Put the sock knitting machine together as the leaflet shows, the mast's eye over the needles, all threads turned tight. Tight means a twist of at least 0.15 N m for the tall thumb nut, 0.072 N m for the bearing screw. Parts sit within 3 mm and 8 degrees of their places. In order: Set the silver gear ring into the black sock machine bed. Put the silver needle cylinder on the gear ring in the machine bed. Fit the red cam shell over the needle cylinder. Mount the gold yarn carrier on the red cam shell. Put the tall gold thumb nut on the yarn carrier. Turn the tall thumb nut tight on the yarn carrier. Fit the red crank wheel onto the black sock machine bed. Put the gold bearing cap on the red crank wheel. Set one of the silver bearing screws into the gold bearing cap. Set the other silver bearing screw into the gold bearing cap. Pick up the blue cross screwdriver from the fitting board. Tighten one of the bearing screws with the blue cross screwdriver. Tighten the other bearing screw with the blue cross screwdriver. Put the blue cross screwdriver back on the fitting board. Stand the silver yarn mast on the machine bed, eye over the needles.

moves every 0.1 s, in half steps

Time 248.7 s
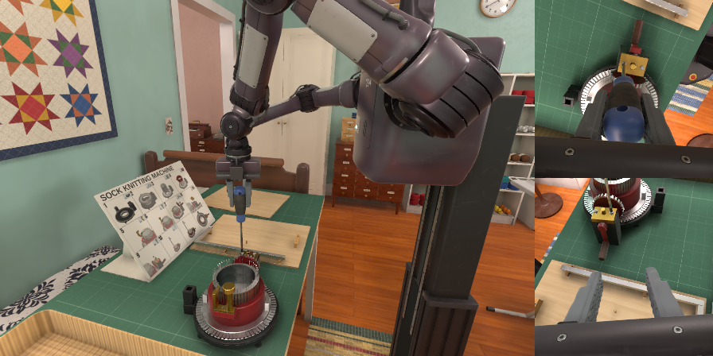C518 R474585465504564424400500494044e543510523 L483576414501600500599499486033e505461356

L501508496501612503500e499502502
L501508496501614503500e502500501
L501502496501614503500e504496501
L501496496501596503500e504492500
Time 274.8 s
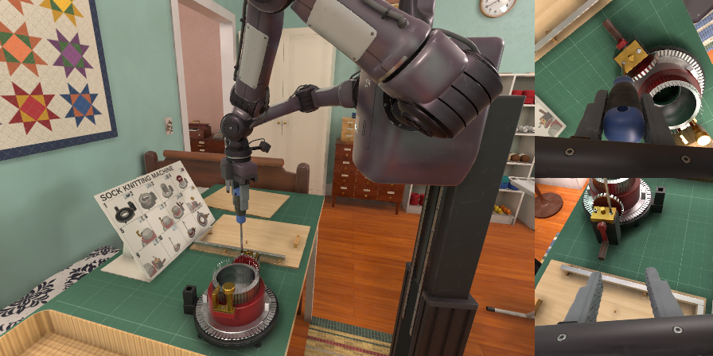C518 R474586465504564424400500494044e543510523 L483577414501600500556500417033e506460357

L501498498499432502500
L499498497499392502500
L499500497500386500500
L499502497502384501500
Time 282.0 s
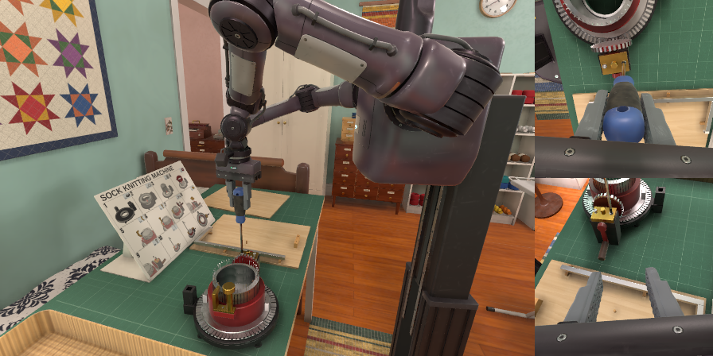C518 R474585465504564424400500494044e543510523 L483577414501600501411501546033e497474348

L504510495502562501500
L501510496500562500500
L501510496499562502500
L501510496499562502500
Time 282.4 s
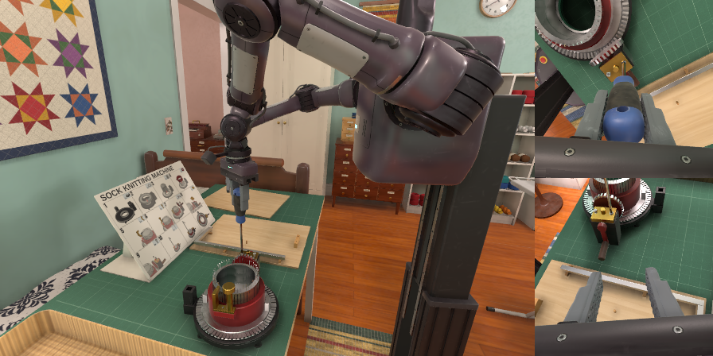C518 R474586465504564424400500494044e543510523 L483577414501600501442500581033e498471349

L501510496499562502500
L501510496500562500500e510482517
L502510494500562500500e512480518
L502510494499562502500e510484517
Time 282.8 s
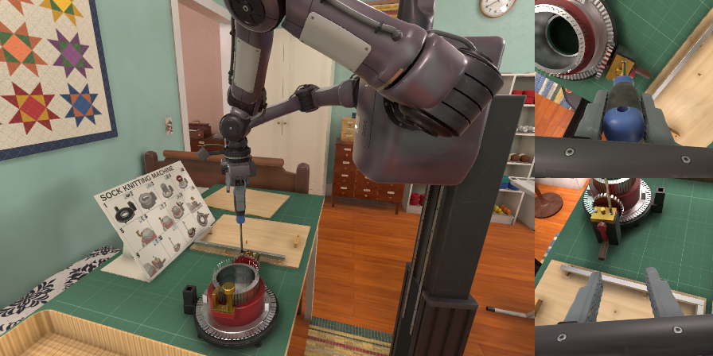C518 R474586465504564424400500494044e543510523 L483577414502600501479500598033e500467352

L503510497499562502500e510486517
L501510496499562502500e512486520
L502510494499562502500e512484518
L502510494499562502500e510486517
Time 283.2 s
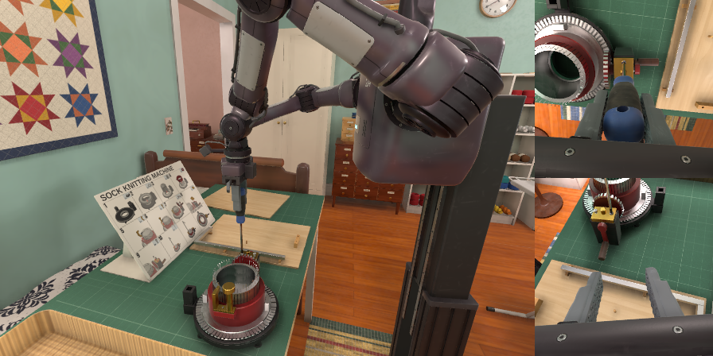C518 R474585465504564424400500494044e543510523 L483577414501600500531500595033e503464355

L501510496499562502500
L500510496500562500500e502500507
L500510496500562500500e500502504
L501510496499560502500e500502504
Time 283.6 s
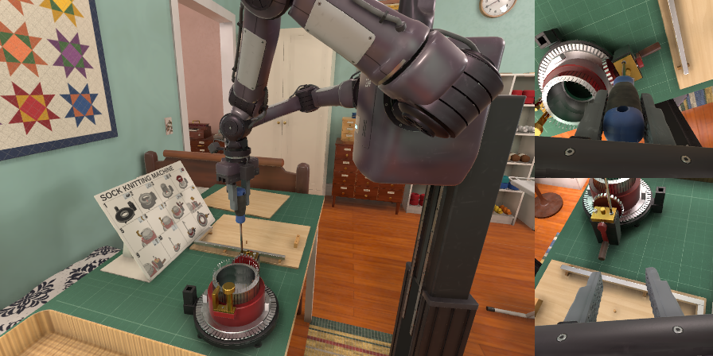C518 R474586465504564424400500494044e543510523 L483577414502600500571499571033e504462356

L502510494501560503500e499502504
L502510494501562503500e503496508
L501510496499562502500e502500507
L501510496499562502500e499504504
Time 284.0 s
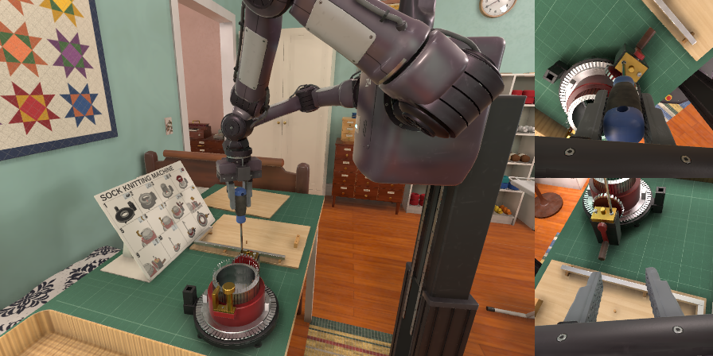C518 R474586465504564424400500494044e543510523 L483577414500600499595500531033e504462357

L500510496500562500500e500500504
L500510496500562500500e497504501
L501510496501562503500e500502504
L501510496501562503500e499502502
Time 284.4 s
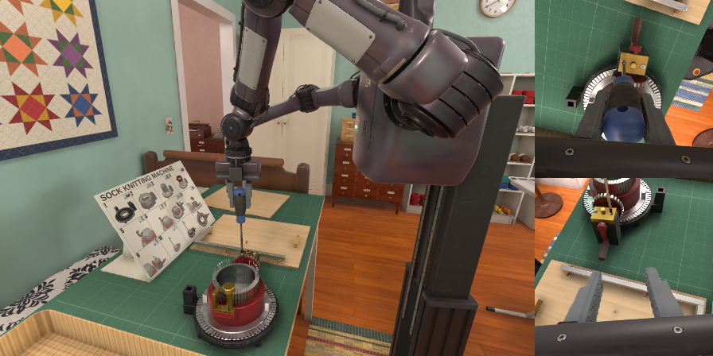C518 R474585465504564424400500494044e543510523 L483577414500600499599499485033e505462357

L501510496501562503500e497504501
L501510496499558502500
L499510497499544502500
L500510496502530501500
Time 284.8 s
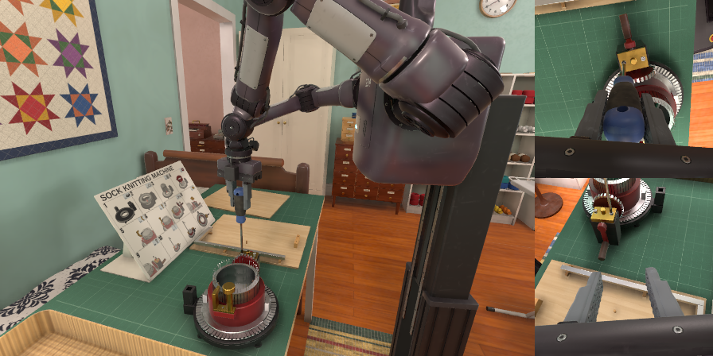C518 R474585465504564424400500494044e543510523 L483577414500600499586499450033e505461358

L501510496501522503500e496506499
L501510496501520503500e493510497
L500510496502520501500e494508498
L501510496502524501500e499502502
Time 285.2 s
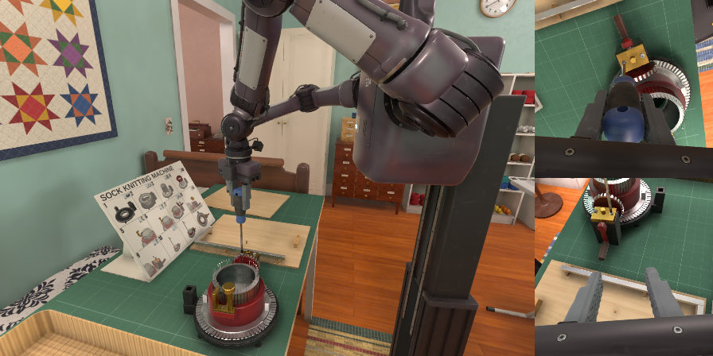C518 R474585465504564424400500494044e543510523 L483577414500600500577500437033e505461357

L501510498501538503500e503498508
L501510498501552503500e497504501
L501508498501544503500e495506496
L501504496501528503500
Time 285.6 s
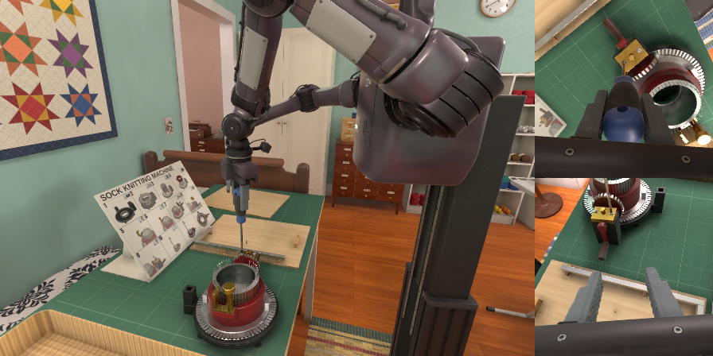C518 R474586465504564424400500494044e543510523 L483577414500600500554500416033e505461357

L501502496502522501500
L501500496502520501500
L501498498499520502500
L503496499499520502500
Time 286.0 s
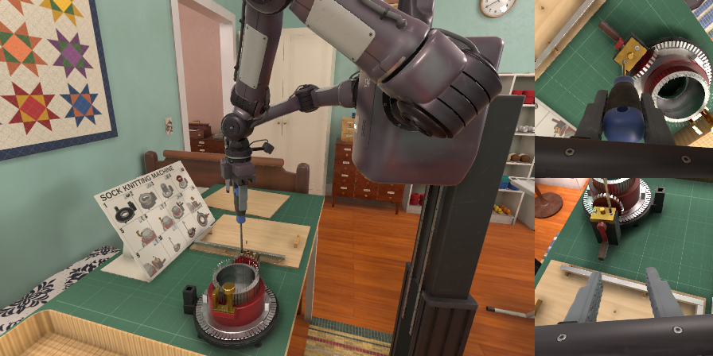C518 R474586465504564424400500494044e543510523 L483577414500600500540500408033e505460357

hold
hold
L501500496
hold
L501500496500492500500
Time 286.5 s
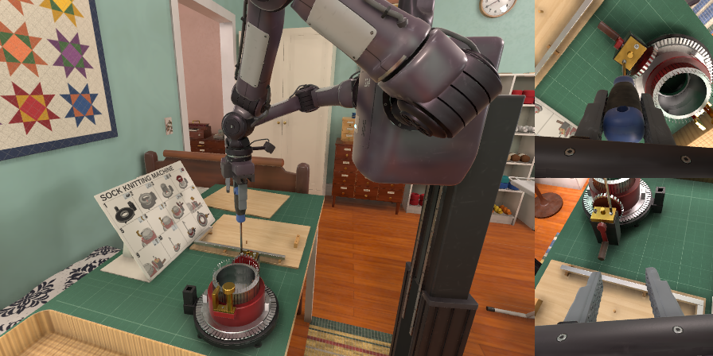C518 R474585465504564424400500494044e543510523 L483576414499600500538500407033e506459357

L503500497500452500500
L503500499501408498500
L501502498501388498500
L501502496500384500500
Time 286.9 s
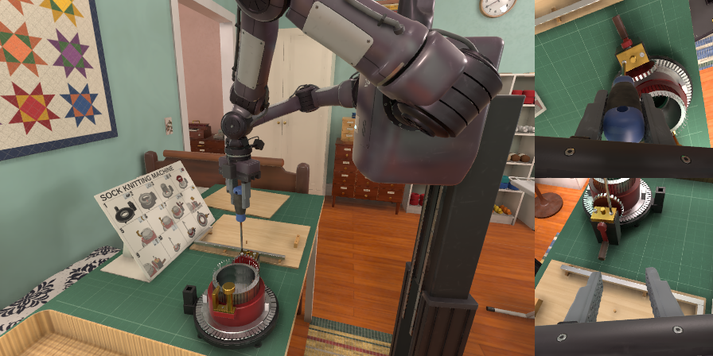C518 R474585465504564424400500494044e543510523 L483576414501600500583500444033e502464354

L501502496499386502500
L501502498500386500500
L503502497500384500500e486526486
L503500497500384500500
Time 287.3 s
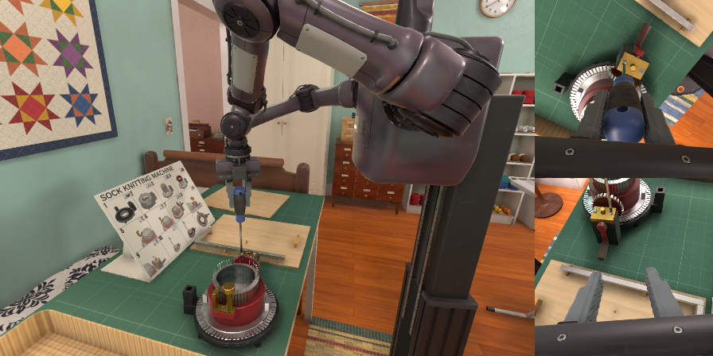C518 R474586465504564424400500494044e543510523 L483576414501600500596500529033e498471349

L503500497500384500500
L501502496500384500500
L501502496500384500500e490526492
L501502496500386500500
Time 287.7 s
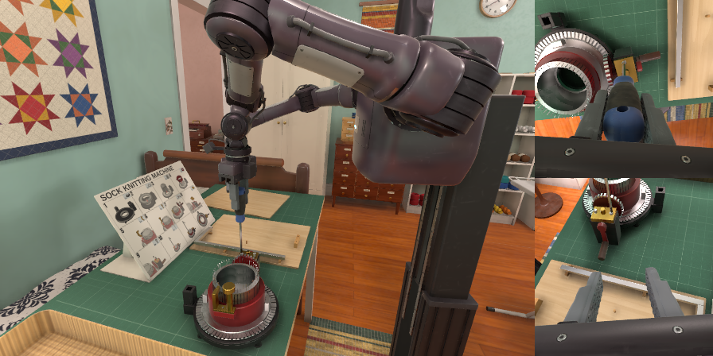C518 R474586465504564424400500494044e543510523 L483576414501600500537499593033e495478346

L503500497500384500500
L503500497500384500500e496512499
L503502497498384499500e500500506
L505502498500386500500e500498504
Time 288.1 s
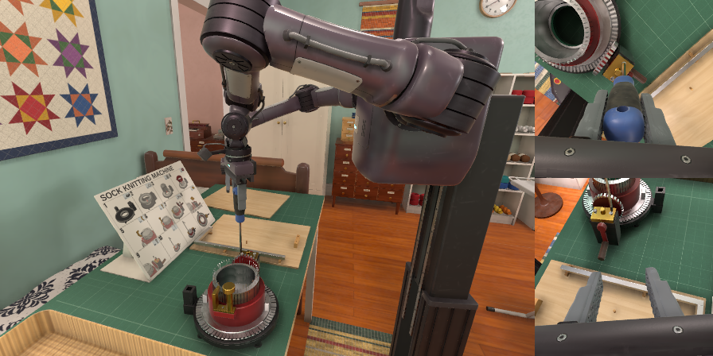C518 R474585465504564424400500494044e543510523 L483576414500600500451500587033e494482345

L505500498500384500500e500500500
L503500497500384500500e501496503
L503502497500384500500e501496503
L503502497500384500500e501496503
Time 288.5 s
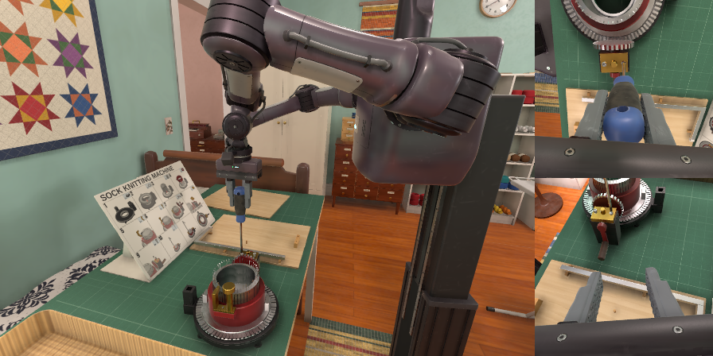C518 R474586465504564424400500494044e543510523 L483576414500600500401500517033e494482344

L503500499501384498500e500500500
L503502499501384498500e500498504
L503508499500384500500e499504504
L503512499500400500500e497512503
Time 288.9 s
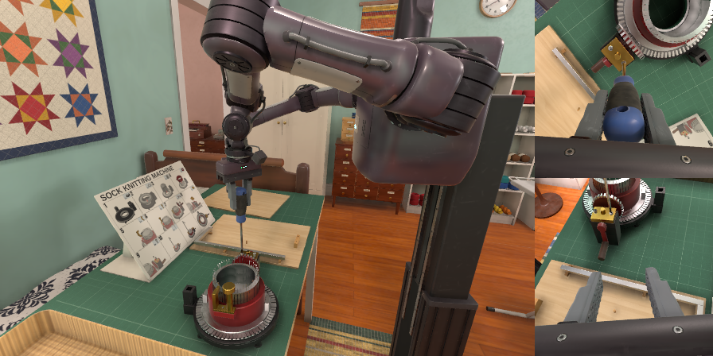C518 R474585465504564424400500494044e543510523 L483577414500600501425500434033e494482344

L501510496500482500500
L502510494500560500500
L502510494500558500500
L501510496500524500500
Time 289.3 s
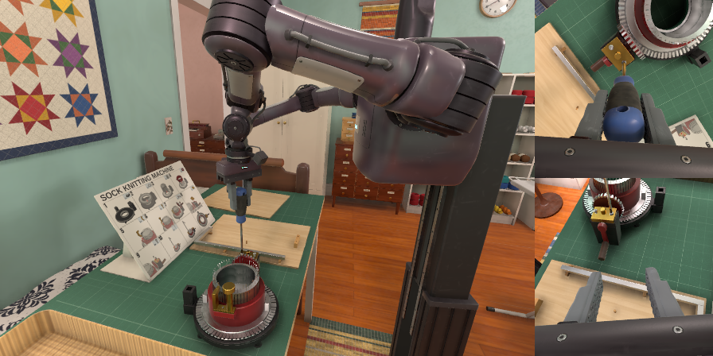C518 R474585465504564424400500494044e543510523 L483577414500600501418500442033e494482345

hold
hold
hold
hold
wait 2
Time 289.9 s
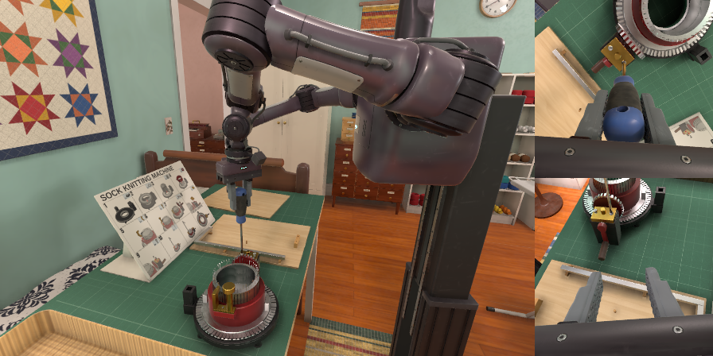C518 R474585465504564424400500494044e543510523 L483577414500600501417500444033e494482345

L501508496500528500500
L501508496502554501500e505484504
L502508494502562501500e506482507
L503508497499562502500e505484509
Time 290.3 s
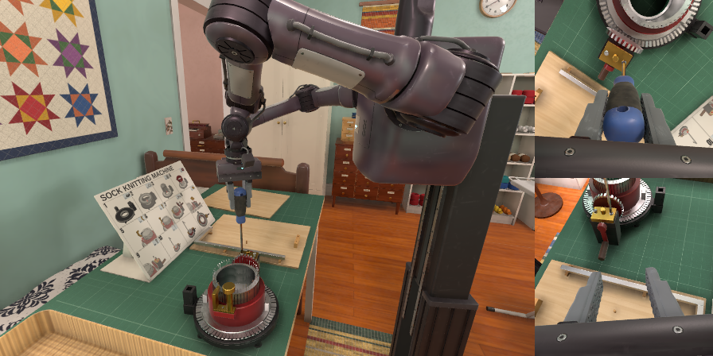C518 R474585465504564424400500494044e543510523 L483577414501600501404501473033e495479345

L503508497499562502500e504486510
L501508496500562500500e505484509
L501508496500564500500e507484509
L501508496500564500500e507484509
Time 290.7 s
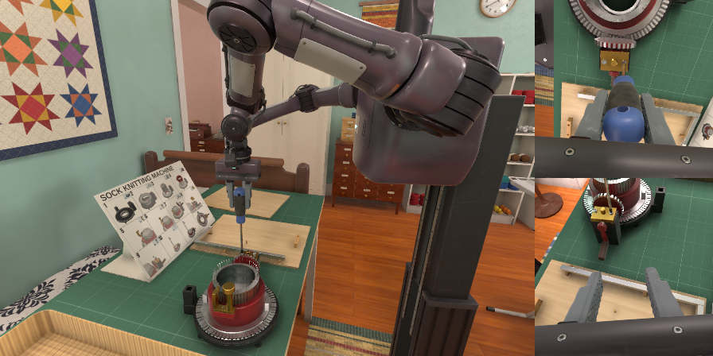C518 R474586465504564424400500494044e543510523 L483577414501600501403501525033e496476347

L502508494500562500500e507484509
L502508494500562500500e506484511
L502508494499564502500e507484514
L501508496499564502500e507484514
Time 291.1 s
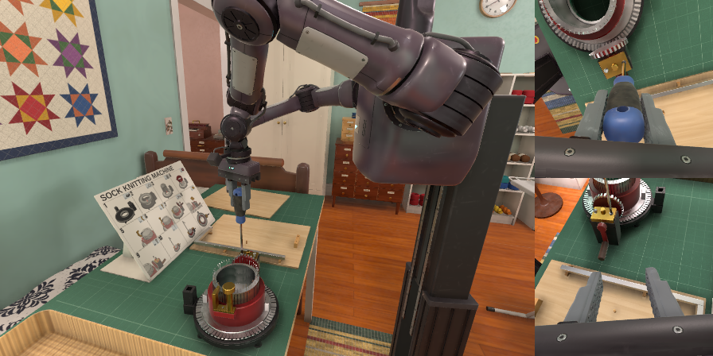C518 R474585465504564424400500494044e543510523 L483577414501600501425500566033e498472349

L501508496499562502500e509484514
L501508496499562502500e509482514
L501508496500564500500e509484514
L501508496500564500500e509484514
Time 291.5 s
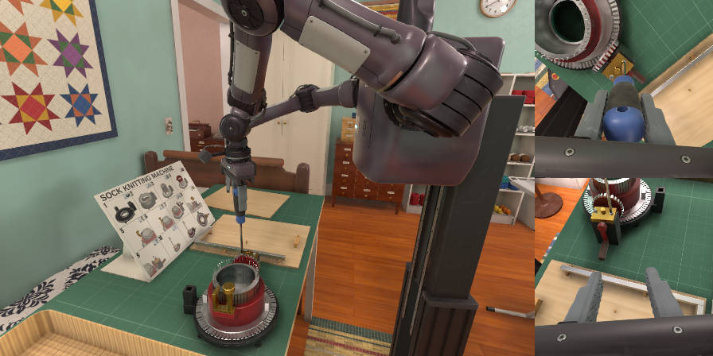C518 R474586465504564424400500494044e543510523 L483577414502600501462500593033e500468351

L502508494499562502500e510484517
L502508494501560503500e511484515
L502508494499546502500
L501508496499530502500
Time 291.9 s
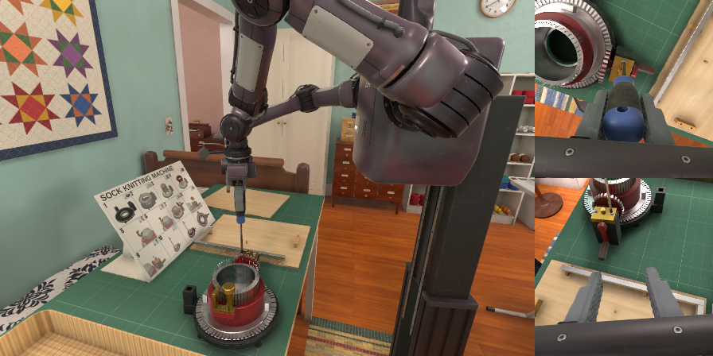C518 R474585465504564424400500494044e543510523 L483577414501600500499500600033e502465353

L500508496500524500500
L500508496500522500500
L501508496499522502500
L501508496499526502500
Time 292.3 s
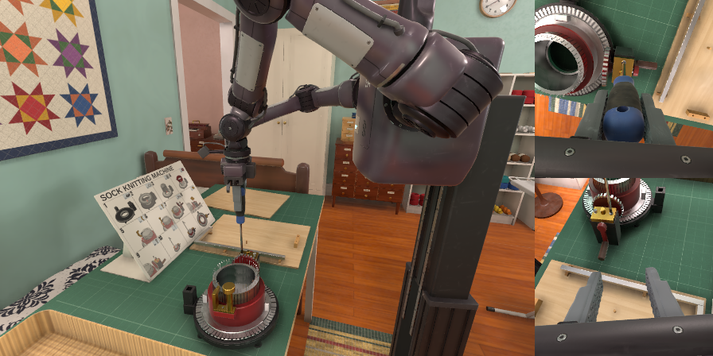C518 R474585465504564424400500494044e543510523 L483577414502600500515500599033e503464354

L501508496499540502500
L501508496499556502500
L501508496499562502500e502498507
L501508496501560503500
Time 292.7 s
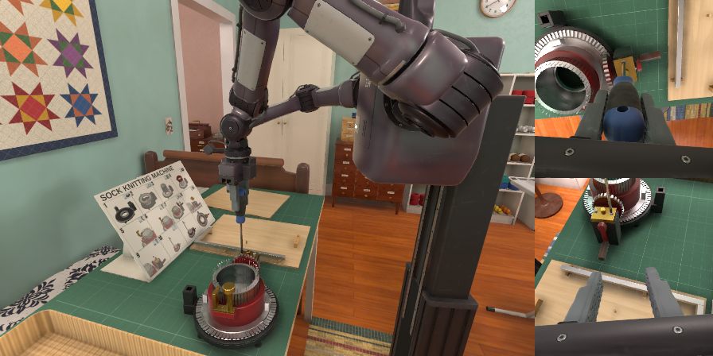C518 R474585465504564424400500494044e543510523 L483577414501600500551500586033e504463356

L500508496502548501500
L501508496499532502500
L501508496499526502500e499504504
L501508496499524502500e493510497
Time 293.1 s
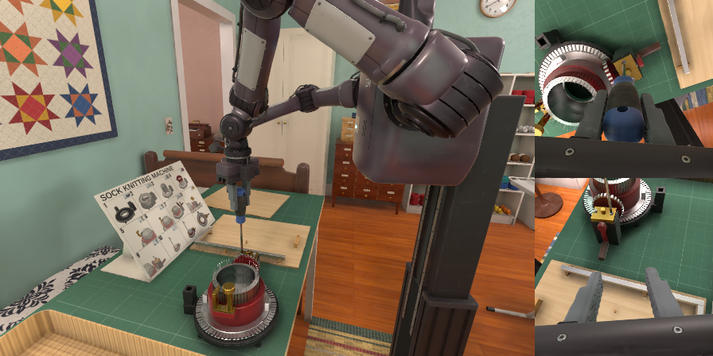C518 R474586465504564424400500494044e543510523 L483577414501600500569499572033e504462356

L501502498500498500500e503496503
hold
hold
hold
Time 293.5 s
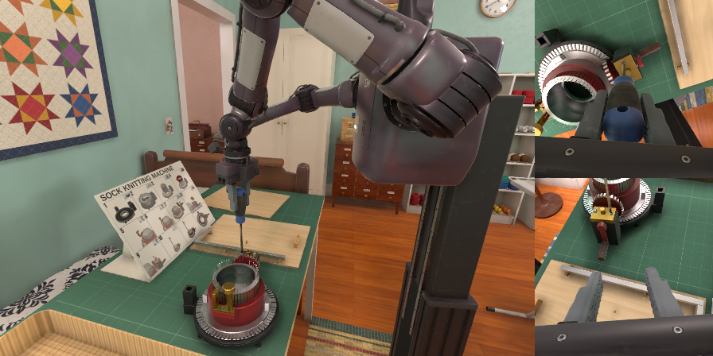C518 R474586465504564424400500494044e543510523 L483577414502600500567499574033e504462357

hold
hold
hold
L503492497
L503482497501492503500
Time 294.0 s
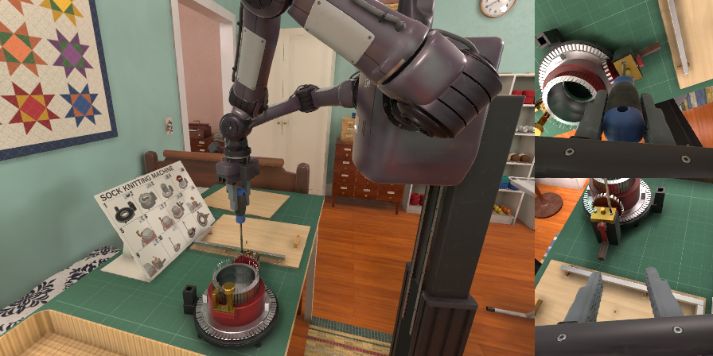C518 R474586465504564424400500494044e543510523 L483576414501600500567499574033e505461356

L506482496501454503500
L508488497500412500500
L509496495500394500500
L511500494500392500500e484522481
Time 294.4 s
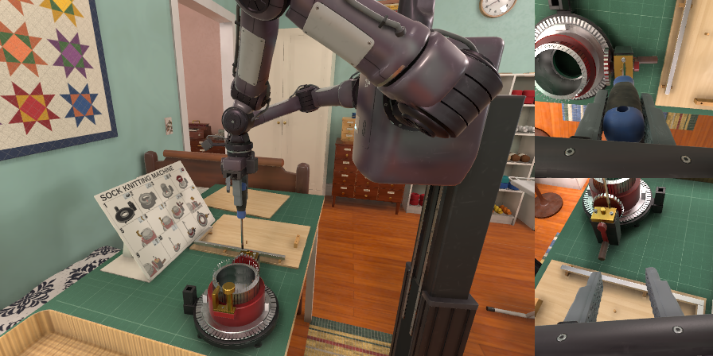C518 R474585465504564424400500494044e543510523 L484573414500600500517500599033e502464351

L519502495500392500500e488520482
L524500494500392500500e488522482
L526500493500392500500e487524480
L524502493500390500500e488524482
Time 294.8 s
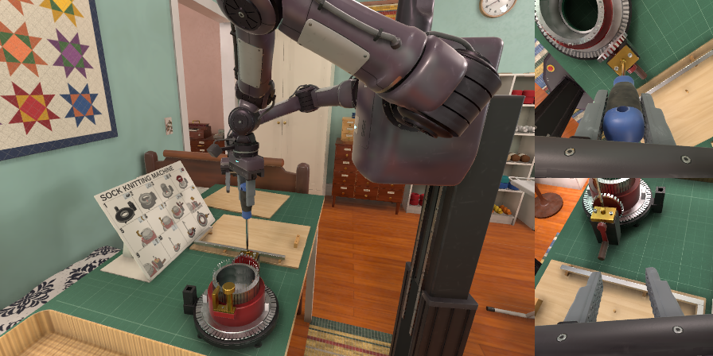C518 R474586465504564424400500494044e543510523 L487573413500600501447499585033e499469346

L523504492500390500500e488526487
L519504495500392500500e487526489
L515504495501392498500e489524489
L512504496501392498500e490524492
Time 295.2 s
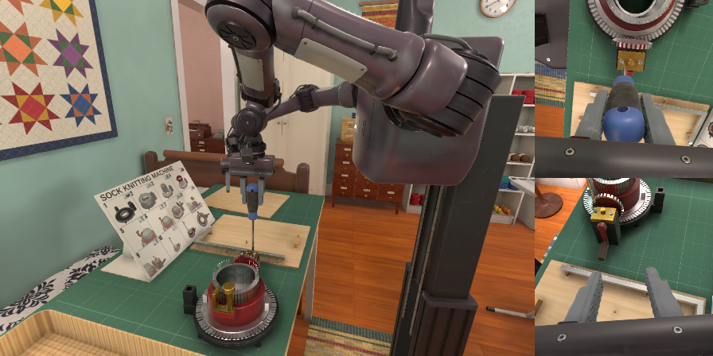C518 R474585465504564424400500494044e543510523 L492574412500600501400500507033e496475343

L507504498500392500500e491524496
L503506499500398500500
L501504496500436500500
hold
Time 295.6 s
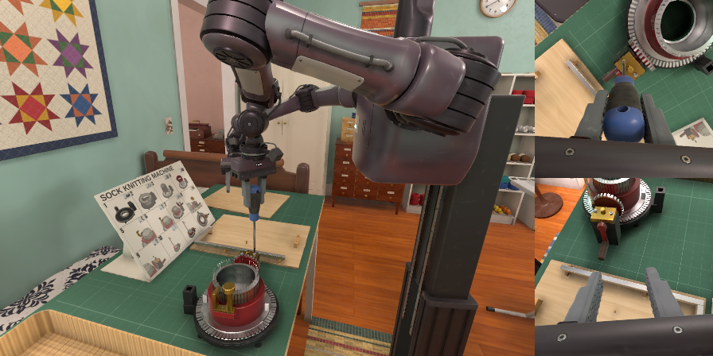C518 R474586465504564424400500494044e543510523 L492574412499600500419500442033e494481342

hold
hold
L503502499
hold
L503502499500498500500
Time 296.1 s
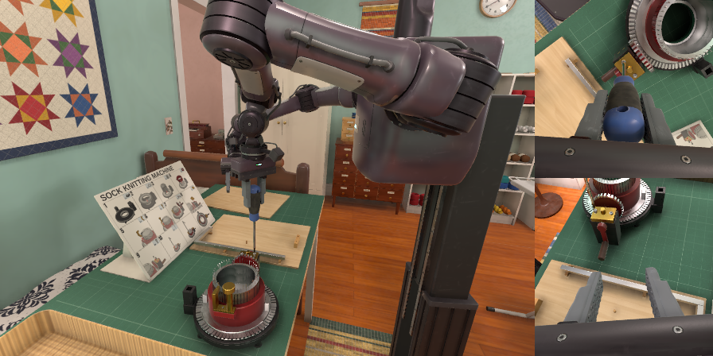C518 R474586465504564424400500494044e543510523 L492574412499600500419500441033e494481342

hold
hold
L501500496502500501500
L501504496
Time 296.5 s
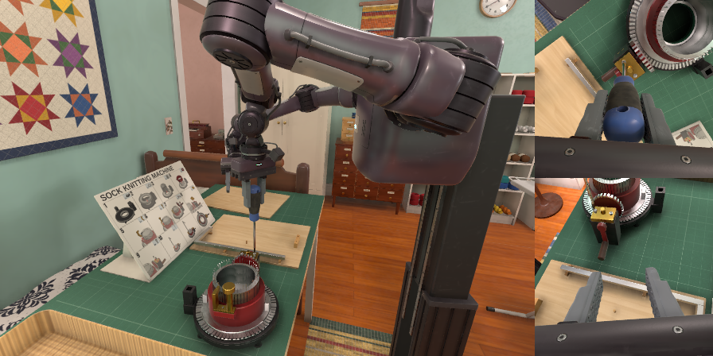C518 R474586465504564424400500494044e543510523 L492574412499600501420500441033e494481342

L501510496502500501500
L501514496502508501500
L501510496500548500500e505486504
L501506496499590502500e508474507
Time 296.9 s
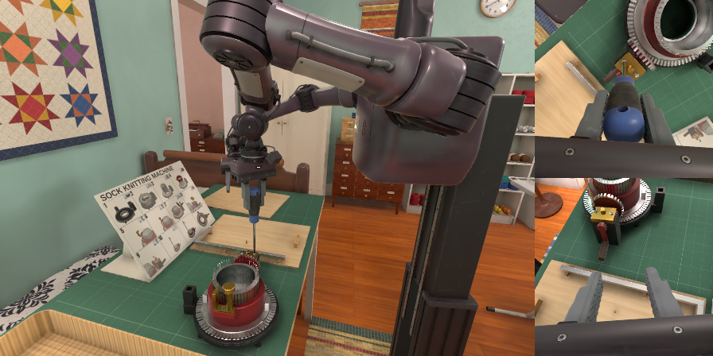C518 R474586465504564424400500494044e543510523 L492576412500600502411501454033e495481342

L501506496499608502500
L501506496499612502500e510472513
L501504496499612502500
L501504496499612502500e513468516
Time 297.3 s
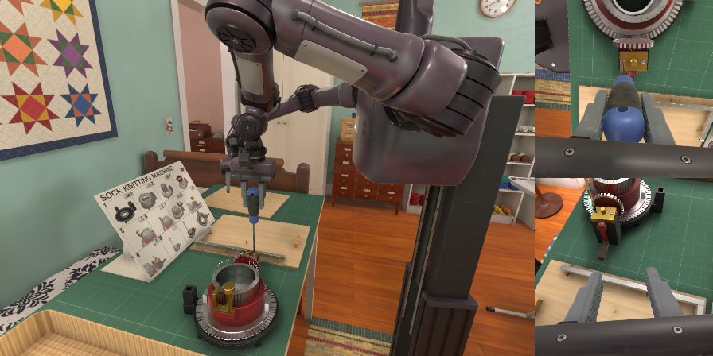C518 R474586465504564424400500494044e543510523 L492576412500600501407500536033e497475344

L501504496499610502500
L501504496499610502500
L501504496499612502500e516468524
L501504496499612502500
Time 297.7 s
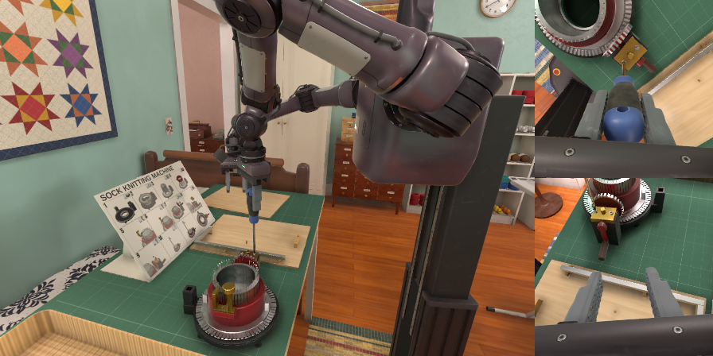C518 R474585465504564424400500494044e543510523 L492576412501600501466499594033e499469347

L501504496499610502500
L501504496499610502500e521468528
L501504496499610502500
L501504496499612504500
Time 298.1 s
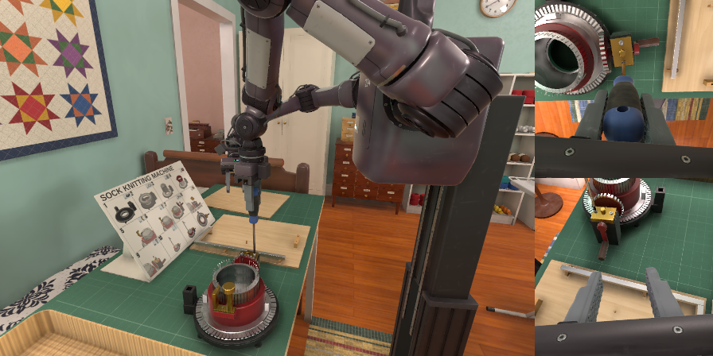C518 R474586465504564424400500494044e543510523 L492576412501600500548499588033e503462351

L501504496499612504500
L501504496499610504500e528470533
L501504498499610502500
L501504498499610502500
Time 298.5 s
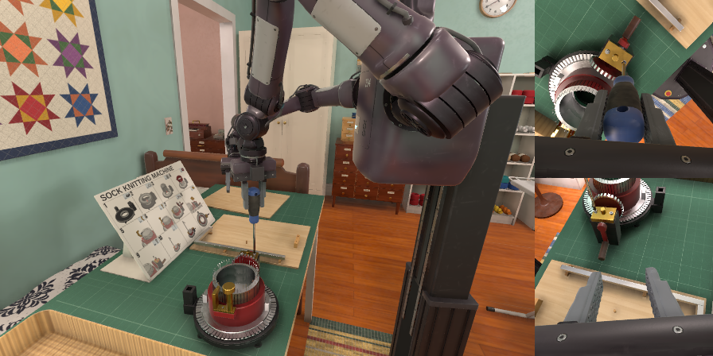C518 R474586465504564424400500494044e543510523 L492576412500600500595500532033e509456357

L501504496499612504500e515486517
L501504496499612504500e501498503
L499504497499610502500
L499502497499610502500e503496503
